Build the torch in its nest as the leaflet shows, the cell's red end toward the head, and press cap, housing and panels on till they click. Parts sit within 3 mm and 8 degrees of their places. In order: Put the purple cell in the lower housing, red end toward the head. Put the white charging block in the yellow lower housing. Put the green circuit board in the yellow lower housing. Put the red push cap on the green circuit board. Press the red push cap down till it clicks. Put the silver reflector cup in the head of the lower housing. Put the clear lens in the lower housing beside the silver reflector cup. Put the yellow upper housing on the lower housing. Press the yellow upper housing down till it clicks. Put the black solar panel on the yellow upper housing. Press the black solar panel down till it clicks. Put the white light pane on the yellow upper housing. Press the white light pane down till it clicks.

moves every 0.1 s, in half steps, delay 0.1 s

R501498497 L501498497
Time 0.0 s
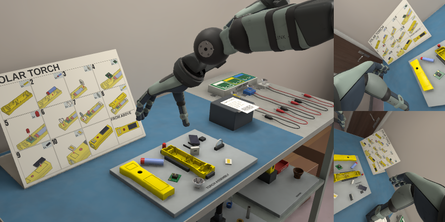C525 R552563500500600500408500538081t513490603i518589604m503590605r489590602e603514434 L498590433500600499593499462080t513510603i518411604m503411605r489410602e562520368

Re507496503
Re521492505
Re531488506 L503500498
R503498498e529490507
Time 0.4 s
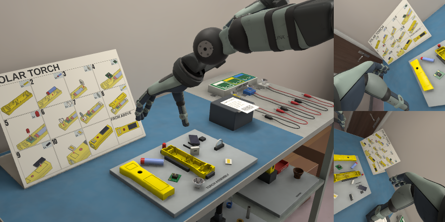C525 R552563500501600500408501538081t513490603i518589604m503590605r489590602e607513435 L498590433500600499593499462080t513510603i518411604m503411605r489410602e562520368

Re515494504
hold
hold
hold
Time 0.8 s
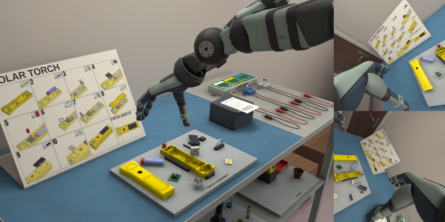C525 R552563500501600500408501538081t513490603i518589604m503590605r489590602e609512435 L499590433500600499593499462080t513510603i518411604m503411605r489410602e562520368

hold
B501501500
B506508500
B513518500
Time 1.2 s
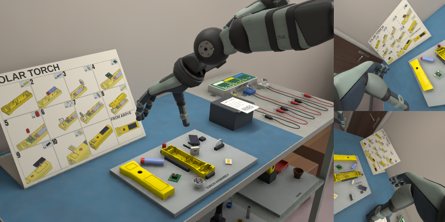C525 R552563500500600500408501538081t513490603i518589604m503590605r489590602e608512435 L498589433500600499593500462080t513510603i518411604m503411605r489410602e561520367

B519525500
B518523500
B510513500
hold
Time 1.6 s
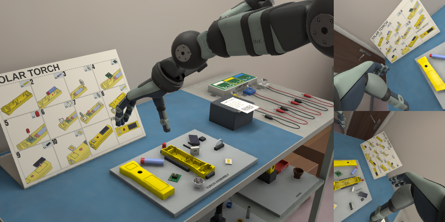C525 R540563493501600500408501538081t513490603i518589604m503590605r489590602e600512430 L486590426501600500593499462080t513510603i518411604m503411605r489410602e552520362

hold
hold
hold
hold
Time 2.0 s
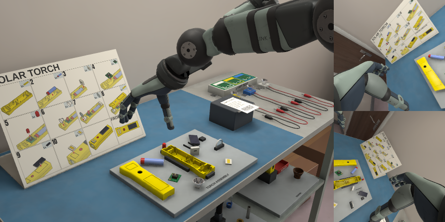C525 R544563495500600500408500538081t513490603i518589604m503590605r489590602e600512429 L490589428500600499593500462080t513510603i518411604m503411605r489410602e552520362

hold
hold
hold
hold
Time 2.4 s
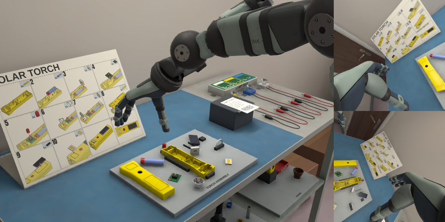C525 R542563494501600500408501538081t513490603i518589604m503590605r489590602e599512429 L488590427500600499593499462080t513510603i518411604m503411605r489410602e552520362

hold
Ri499500500m500496500r500499500
Ri498500500m500476497r500485501
Ri496500500m501455480r500459492
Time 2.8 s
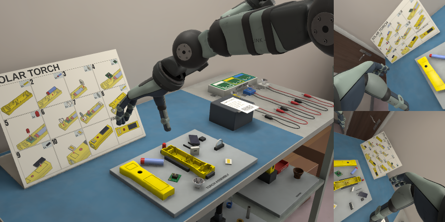C525 R542563494501600500408501538081t513490603i517589604m503582605r489586603e599512429 L488590427500600499593499462080t513510603i518411604m503411605r489410602e552520362

Ri496500500m501455466r502447467
Rm501472462r502462457
Rr502483465
hold
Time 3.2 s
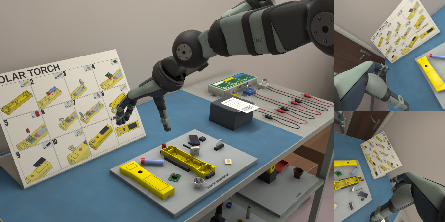C525 R542563494501600500408501538061t513490603i513588604m505538566r491534563e599512429 L488590427500600499593499462080t513510603i518411604m503411605r489410602e552520362

Rm501499496r500499494
R501500497t500501500i500498500r500501496
R497506495t500504501i500497501r500501497 L497498492
R489518491500498500500t500511503i500489503m500500499r500500498 L491498487
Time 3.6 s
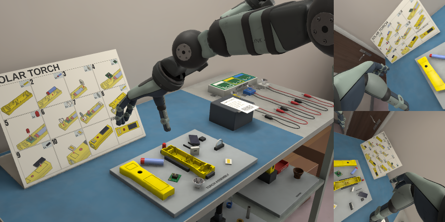C525 R542563494501600500408501538058t513490603i513585605m505537562r491534557e599512429 L488590427500600499593499462080t513510603i518411604m503411605r489410602e552520362

R474536486500494500500t500503501i499500500m499500500r500500499 L479500476
R461554481500492500500 L468500466
R449570474500490500500 L458500456
R442580471501488502500i500502499 L450500447
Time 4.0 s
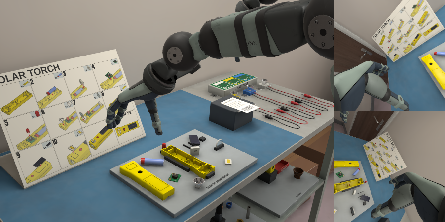C525 R534575491501600500406501533053t513494605i512584605m505537562r491534555e592515429 L482590420501600499593499462080t513510603i518411604m503411605r489410602e549520358

R439584471501488502500m501500500 L445498440
R441582472500490500500 L440498436
R442584471500490500500e463520525 L439498435
R441584472499488503500e476514540 L440500436
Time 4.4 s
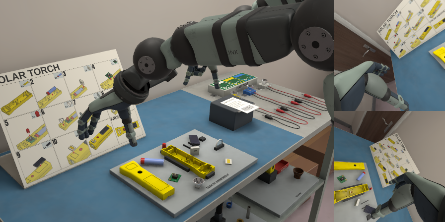C525 R522590486501600500403501526052t513494605i512581606m505537562r491534555e584519430 L470590409501600499593499462080t513510603i518411604m503411605r489410602e544521353

R441584472499488503500e476516550 L444498439
R442582474501490502500e466526547 L449498445
R442582474501490502500e454538536 L456498452
R441584472501488502500e450546536 L463500460
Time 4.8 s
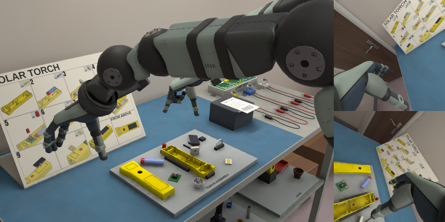C525 R508611480501600500401501517052t513494605i512581606m506537562r491534555e576525440 L457590396501600499593499462080t513510603i518411604m503411605r489410602e537524346

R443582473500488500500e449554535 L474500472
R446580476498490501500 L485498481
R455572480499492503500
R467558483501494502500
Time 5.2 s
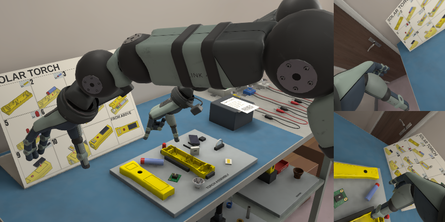C525 R495629474501600500400501509052t513494605i512581606m506537562r491534555e565536446 L453590391501600499593499462080t513510603i518411604m503411605r489410602e535525344

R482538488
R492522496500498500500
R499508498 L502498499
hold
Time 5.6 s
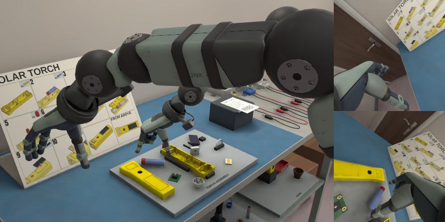C525 R492634473501600500400501507052t513494605i512581606m506537562r491534555e562541447 L453590391501600499593499462080t513510603i518411604m503411605r489410602e535525344

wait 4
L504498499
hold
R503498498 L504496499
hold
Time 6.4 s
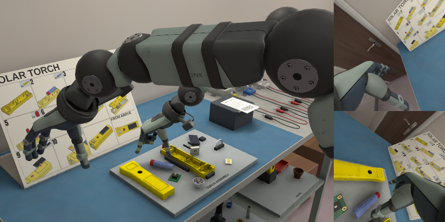C525 R492634473501600500400501507053t513494605i512582606m506537562r491534555e562541447 L453590391501600499593499462080t513510603i518411604m503411605r489410602e536525344

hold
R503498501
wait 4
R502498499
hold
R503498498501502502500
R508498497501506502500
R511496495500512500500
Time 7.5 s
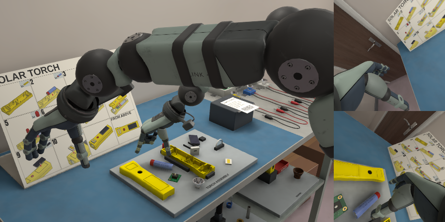C525 R493634473500600501400500508053t513494605i512582606m506537562r491534555e562540446 L453590391501600499593499462080t513510603i518411604m503411605r489410602e536525344

R517492493500520500500e509484496
R520492491500524500500e513480491
R523494492500528500500e512482485
R520500491500524500500e507490488
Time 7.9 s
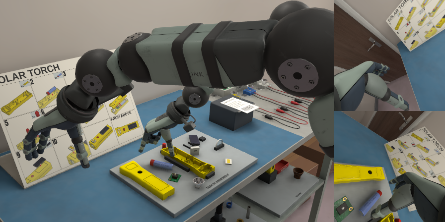C525 R496633471501600501403500523053t513494605i512582606m506537562r491534555e565536443 L453590391501600499593499462080t513510603i518411604m503411605r489410602e536525344

R516502492500518500500e504494495
R511506495500512500500e499500503
R506506498e499502510
Re498504511
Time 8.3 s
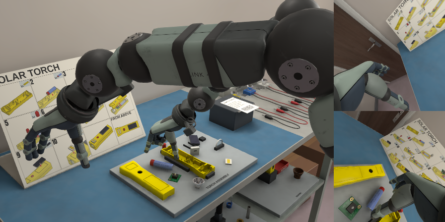C525 R499634470500600501406500534053t513494605i512583606m506537562r491534555e566535443 L453590391501600499593499462080t513510603i518411604m503411605r489410602e536525344

hold
hold
R502500499
hold
hold
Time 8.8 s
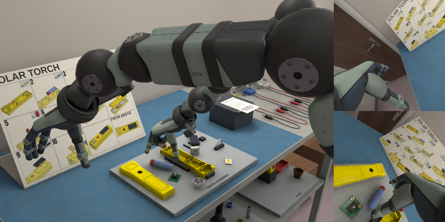C525 R499635470501600501406500534053t513494605i512583606m506537562r491534555e566535443 L453590391501600499593499462080t513510603i518411604m503411605r489410602e536525344

hold
R503502501
R503508501502500499500
R503514501
R503518501
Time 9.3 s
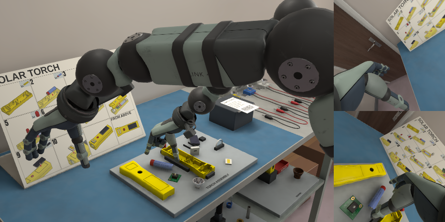C525 R499636470501600501406500534053t513494605i512583606m506537562r491534555e565536443 L453590391501600499593499462080t513510603i518411604m503411605r489410602e536525344

R504520499
R503518501
R503514501
R503508501
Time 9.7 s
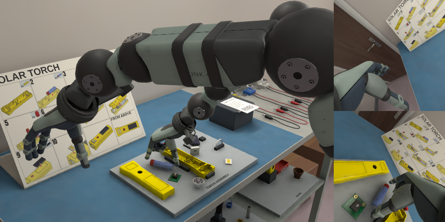C525 R499640470501600501406501534053t513494605i512583606m506537562r491534555e563538444 L453590391501600499593499462080t513510603i518411604m503411605r489410602e536525344

hold
hold
Rt500501500i500501500
Rt500505500i500498500
hold
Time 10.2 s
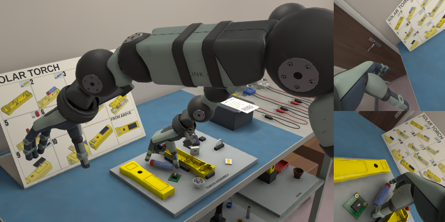C525 R499641470501600501406501534052t513496605i512583606m506537562r491534555e563539444 L453590391501600499593499462080t513510603i518411604m503411605r489410602e536525344

Ri500497500
Rt500504500i500497500
Rt500504500
Rt500504500i500497500
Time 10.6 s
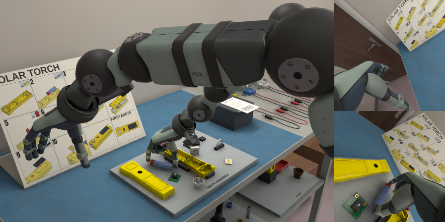C525 R499641470501600501406501534045t513500605i512579606m506537562r491534555e563539444 L453590391501600499593499462080t513510603i518411604m503411605r489410602e536525344

Rt500504500
Rt499500500i500501500
Rt500505500i500497500m500500499r500500499
Rt500509501i500491501m500500497r500500497
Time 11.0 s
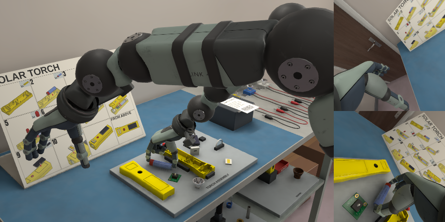C525 R499641470501600501406501534043t513502605i512579606m506537562r491534555e563539444 L453590391501600499593499462080t513510603i518411604m503411605r489410602e536525344

Rt501511500i501489501
Rm500500497
R502494499t500511500i501489501m500500497r500500498
R502488499r500500498
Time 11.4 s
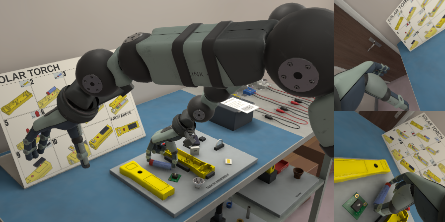C525 R499641470501600501406501534041t513504605i513577606m506537559r491534552e563539444 L453590391501600499593499462080t513510603i518411604m503411605r489410602e536525344

R502476499i500489500m500500497r500500498
R502466499
R502468499i500490500m500500497r500501498
R503476501
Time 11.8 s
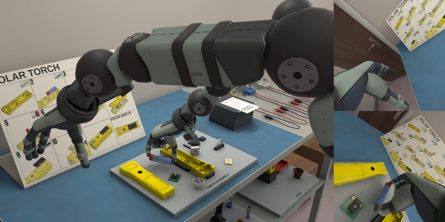C525 R499636470501600502406500534041t512504605i513577606m506537556r491534550e565536443 L453590391501600499593499462080t513510603i518411604m503411605r489410602e536525344

R503486501
Rt501511500m500501498r500501498
hold
hold
Re501502516
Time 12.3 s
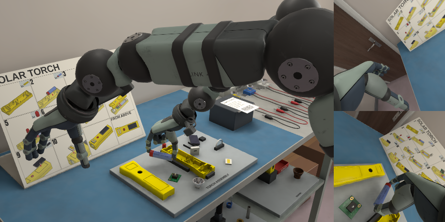C525 R499634470501600501406501534041t513504605i512577606m506538553r491536548e567534443 L453590391501600499593499462080t513510603i518411604m503411605r489410602e536525344

R503498501500502500500e508500545
Re516502567
R502498503e517508573
Re516514571
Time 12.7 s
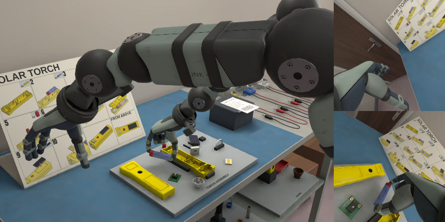C525 R499634470501600501406501535041t513504605i512577606m506538552r491536547e570534455 L453590391501600499593499462080t513510603i518411604m503411605r489410602e536525344

Re514518570
R503498501e514524568
R504500502500502500500e512532564 L503500498
Re511538560
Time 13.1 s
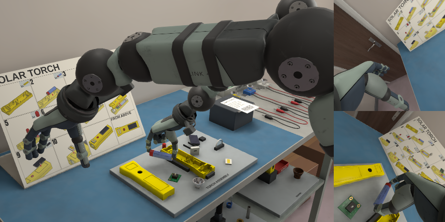C525 R499633470501600501406501534041t513504605i512577606m506538552r491536547e574538469 L453590391501600499593499462080t513510603i518411604m503411605r489410602e536525344

Re510542558
R504498502500496500500e508536548
R505498504502490499500e508522530
R507498503500478500500
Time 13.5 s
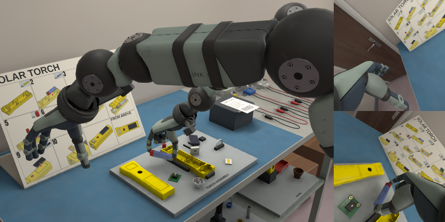C525 R499633471501600501405501533041t513504605i512577606m506538552r491536547e577544479 L453590391501600499593499462080t513510603i518411604m503411605r489410602e536525344

R508498504500460500500
R510498508500444500500
R514500510499434498500
R515500512499428498500
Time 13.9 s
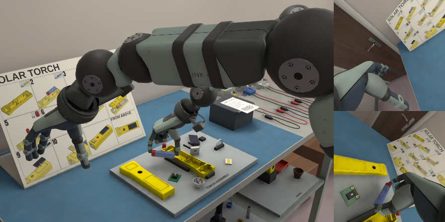C525 R500633471501600502400501507041t513504605i512577606m506538552r491536547e581546484 L453590391501600499593499462080t513510603i518411604m503411605r489410602e536525344

R515498512502424499500
R514498510502424499500
R514498510500426500500
R516500509499426498500
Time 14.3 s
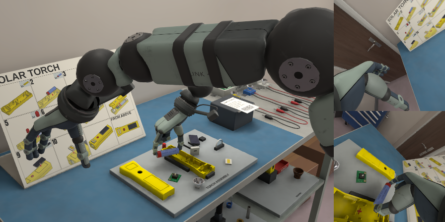C525 R503633474502600502415502448041t513504605i512577606m506538552r491536547e584550489 L453590391501600499593499462080t513510603i518411604m503411605r489410602e536525344

R516500509501424497500
R514498507502424499500
R514498507500424500500
R516500506499426498500
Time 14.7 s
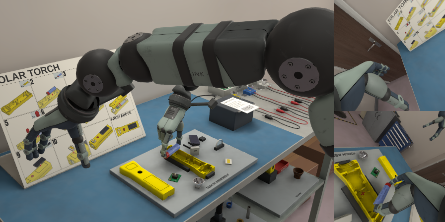C525 R506633476501600502449503414041t513504605i512577606m506538552r491536547e579553487 L453590392501600499593499462080t513510603i518411604m503411605r489410602e536525344

R517500508501426497500
R516498509502426499500
R514498507502424499500
R516498506501426497500
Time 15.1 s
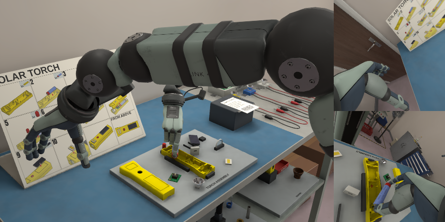C525 R508633479501600503502502400041t513504605i512577606m506538552r491536547e570560482 L453590391501600499593499462080t513510603i518411604m503411605r489410602e536525344

R516500506501426497500
R516502506499432498500
R515504504500444500500e476532475
R512504504500460500500e480522477
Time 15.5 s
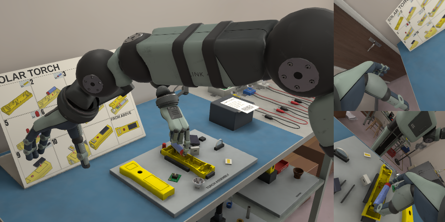C525 R511634481500600502558501418041t513504605i512577606m506538552r491536547e562571475 L453590391501600499593499462080t513510603i518411604m503411605r489410602e536525344

R508504502502478499500e489520488
R506504498502490499500
R504502499
hold
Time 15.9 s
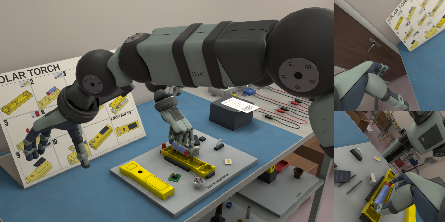C525 R512635482500600502569502428041t513504605i512577606m506538552r491536547e560572474 L453590391501600499593499462080t513510603i518411604m503411605r489410602e536525344

hold
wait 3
R505498497
hold
hold
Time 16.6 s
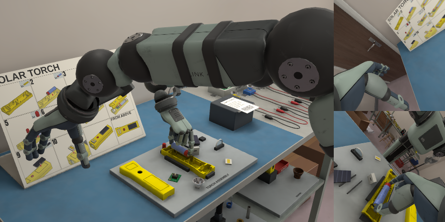C525 R512635482500600502569502428041t513504605i512577606m506538552r491536547e560572474 L453590391501600499593499462080t513510603i518411604m503411605r489410602e536525344

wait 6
R501498494500498500500
R499498491497496499500
R501500490496496498500
R499502491499496498500
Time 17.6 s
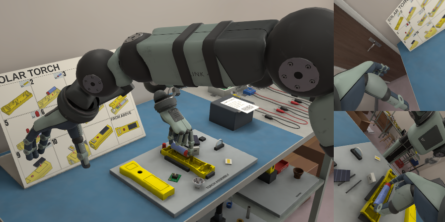C525 R511635481501600501571500429041t513504605i512577606m506538552r491536547e559574473 L453590391501600499593499462080t513510603i518411604m503411605r489410602e536525344

R500502493
R502504496
R506506498500500500500
R506508498
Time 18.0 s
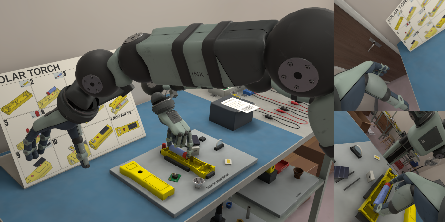C525 R510636480501600501572500430041t513504605i512577606m506538552r491536547e559576472 L453590391501600499593499462080t513510603i518411604m503411605r489410602e536525344

R504506499
hold
R505500497
R505500497
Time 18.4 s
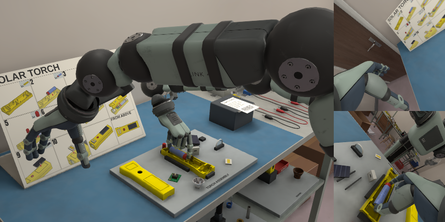C525 R510637480501600501572500430041t513504605i512577606m506538552r491536547e559577472 L453590391501600499593499462080t513510603i518411604m503411605r489410602e536525344

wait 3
Rt500505500i501495501
Rt500499500i500499500
Ri500501500
Rt500499500
Ri500501500
Rt500499500i500501500
Rt500495500i500505500
Rt500493500i500505500m500499504r500499504
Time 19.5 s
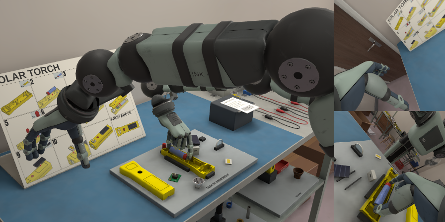C525 R510638480502600501572499430044t513502605i513579605m506538552r491536547e559577472 L453590391501600499593499462080t513510603i518411604m503411605r489410602e536525344

Rm500498506
Rm500499506r500499505
R503496498t500499500m500500505r500499505
R503490498t500499500m500501504
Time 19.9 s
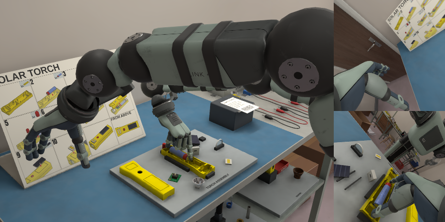C525 R511638480502600501572499430053t513495605i512585605m506536558r491534552e559577472 L453590391501600499593499462080t513510603i518411604m503411605r489410602e536525344

R505486497
R506482498m500500502
R504486499
hold
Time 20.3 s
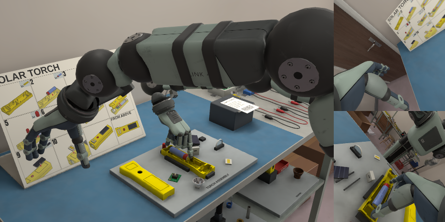C525 R510635480501600501572500430054t513494605i512585605m506537562r491534555e559575472 L453590391501600499593499462080t513510603i518411604m503411605r489410602e536525344

R505498497
hold
Rt500503500i500498500
Rt500506500i500494500
